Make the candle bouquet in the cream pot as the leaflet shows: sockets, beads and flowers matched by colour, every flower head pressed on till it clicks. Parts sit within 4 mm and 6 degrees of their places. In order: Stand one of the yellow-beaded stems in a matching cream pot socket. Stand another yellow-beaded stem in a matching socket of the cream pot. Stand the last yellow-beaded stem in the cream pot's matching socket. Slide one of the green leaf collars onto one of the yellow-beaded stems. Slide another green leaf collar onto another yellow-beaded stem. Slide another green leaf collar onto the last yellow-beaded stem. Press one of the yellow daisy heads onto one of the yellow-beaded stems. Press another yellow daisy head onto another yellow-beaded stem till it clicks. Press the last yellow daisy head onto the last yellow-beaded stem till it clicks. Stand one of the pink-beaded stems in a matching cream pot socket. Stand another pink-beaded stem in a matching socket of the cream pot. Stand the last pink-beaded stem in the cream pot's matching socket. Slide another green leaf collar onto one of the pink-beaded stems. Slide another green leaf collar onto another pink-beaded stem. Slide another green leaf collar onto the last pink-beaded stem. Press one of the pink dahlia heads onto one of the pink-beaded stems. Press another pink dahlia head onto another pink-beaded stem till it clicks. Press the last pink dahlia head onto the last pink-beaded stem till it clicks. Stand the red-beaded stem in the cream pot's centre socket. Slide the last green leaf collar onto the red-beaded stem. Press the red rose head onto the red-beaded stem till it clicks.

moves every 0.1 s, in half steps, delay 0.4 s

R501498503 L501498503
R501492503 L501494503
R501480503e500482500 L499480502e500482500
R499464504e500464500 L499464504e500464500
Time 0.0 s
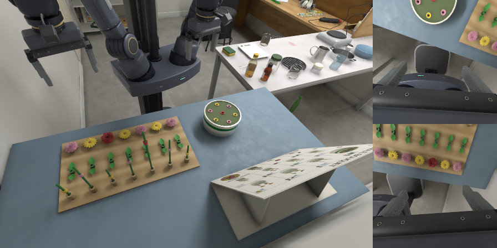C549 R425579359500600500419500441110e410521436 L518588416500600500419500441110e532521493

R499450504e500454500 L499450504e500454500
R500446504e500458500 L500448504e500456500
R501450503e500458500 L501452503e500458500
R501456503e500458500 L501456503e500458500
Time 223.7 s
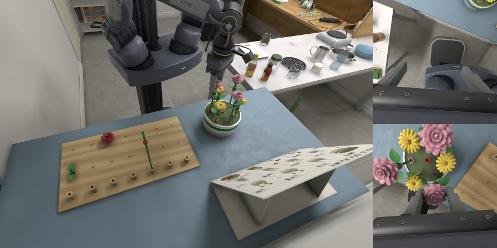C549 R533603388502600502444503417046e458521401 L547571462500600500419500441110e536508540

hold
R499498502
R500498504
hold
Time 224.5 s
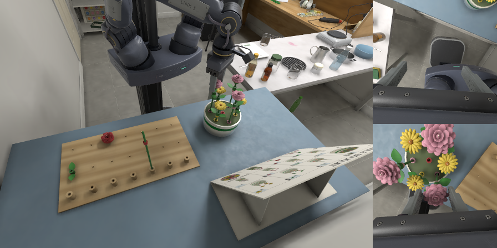C549 R533603389503600503444505417052e458522401 L547571462500600500419500441110e536508540

R497496501
R497484501499500502500
R497468501497500503500
R500450500495500502500
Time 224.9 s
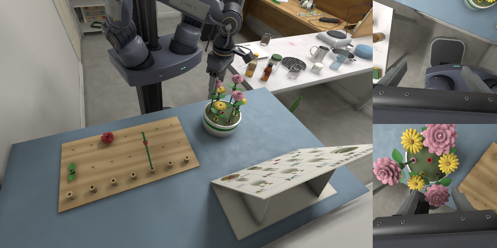C549 R534604389503600503444505417066e458522401 L547571462500600500419500441110e536508540

R502438501495500502500
R516434502497500503500
R531438504499500502540
R533452504
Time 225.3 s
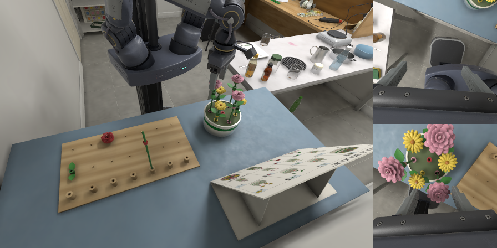C549 R533599389501600502444502417066e458521402 L547571462500600500419500441110e536508540

R525468503
R512482503
hold
hold
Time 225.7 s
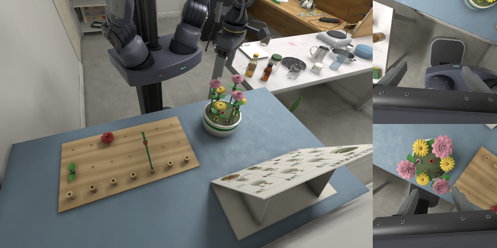C549 R538586389500600500444500417066e461519405 L547571462500600500419500441110e536508540

hold
hold
hold
R494508500500512500460
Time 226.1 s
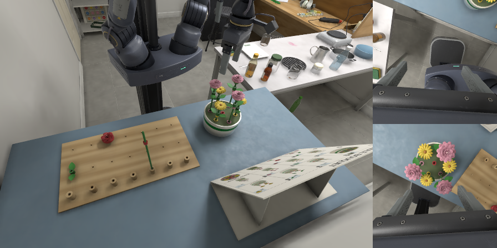C549 R541583390500600500444500417097e464520406 L547571462500600500419500441110e536508540

R489516500500524500500e491500494
R486520499500530500500
R483524500500534500500
R481526499500536500500
R481524499500538500500
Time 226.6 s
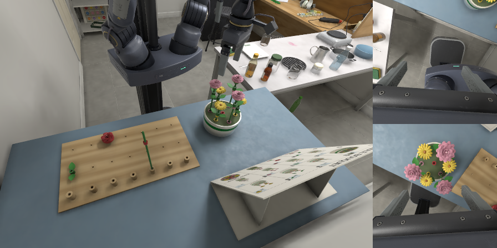C549 R540583389500600500441500419106e464520406 L547571462500600500419500441110e536508540

R482524497500538500500
R483524500500536500500
R485522500498532499500
R487520499498526499500
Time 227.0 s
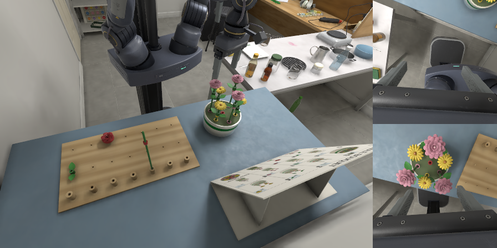C549 R538589389500600500424500435080e462519405 L547571462500600500419500441110e536508540

R492522499500516500500
R496524500
R497526501
R497526501
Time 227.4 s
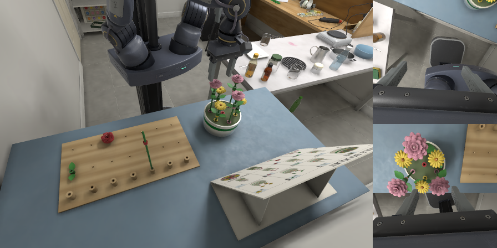C549 R534594389500600500409500458066e460518406 L547571462500600500419500441110e536508540

R499516502
R503504503
R505498504
R505498504
